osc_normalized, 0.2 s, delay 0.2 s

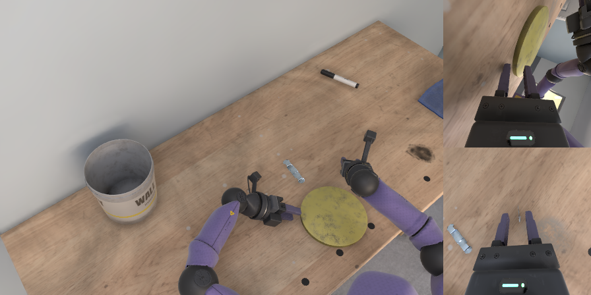R 596 22 49, 78 -3 -63, -4 -100 0, 28. L 427 174 25, 18 -84 -51, 11 -50 86, 23. Camera -73 296 957, 59 8 -80, 13 -99 0

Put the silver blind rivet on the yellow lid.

[0.023, -0.012, -0.087, 0.001, -0.003, 0.021, 0.18, 0.059, 0.000, 0.086, 0.121, -0.011, 0.061, 0.24]
